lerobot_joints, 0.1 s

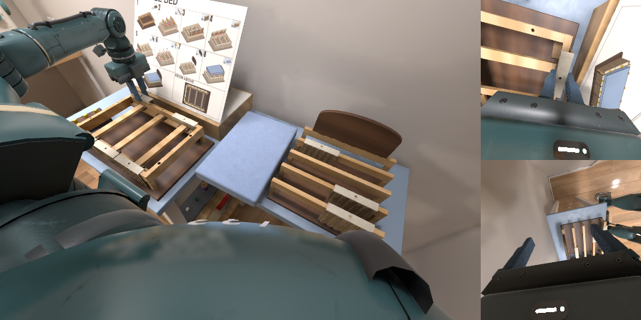R joints 134 25 -130 58 131 -97 -69, 548 -258 350, 0 -1 -100, -100 0 0, 110. L joints 93 80 -97 65 92 -87 74, 409 628 95, 0 0 -100, 100 -1 0, 20. Torso joints 364. Base. Head 31 52. Camera 94 39 465, 53 32 -78, 52 -85 0
{"right_j1.pos": 133.7, "right_j2.pos": 25.4, "right_j3.pos": -130.5, "right_j4.pos": 58.0, "right_j5.pos": 131.3, "right_j6.pos": -97.1, "right_j7.pos": -69.3, "right_grip.pos": 100, "left_j1.pos": 93.1, "left_j2.pos": 79.6, "left_j3.pos": -97.2, "left_j4.pos": 64.6, "left_j5.pos": 92.1, "left_j6.pos": -86.7, "left_j7.pos": 74.1, "left_grip.pos": 18, "t1.pos": 364.1, "forward.pos": 0.0, "left.pos": 0.0, "turn_left.pos": 0.0, "pan.pos": 31.4, "tilt.pos": 51.6}

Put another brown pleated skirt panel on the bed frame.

{"right_j1.pos": 133.7, "right_j2.pos": 25.4, "right_j3.pos": -130.5, "right_j4.pos": 58.0, "right_j5.pos": 131.3, "right_j6.pos": -97.1, "right_j7.pos": -69.3, "right_grip.pos": 100, "left_j1.pos": 92.5, "left_j2.pos": 79.9, "left_j3.pos": -97.3, "left_j4.pos": 65.0, "left_j5.pos": 92.3, "left_j6.pos": -86.0, "left_j7.pos": 74.2, "left_grip.pos": 0, "t1.pos": 364.1, "forward.pos": -0.1, "left.pos": 0.1, "turn_left.pos": 0.0, "pan.pos": 31.4, "tilt.pos": 51.5}
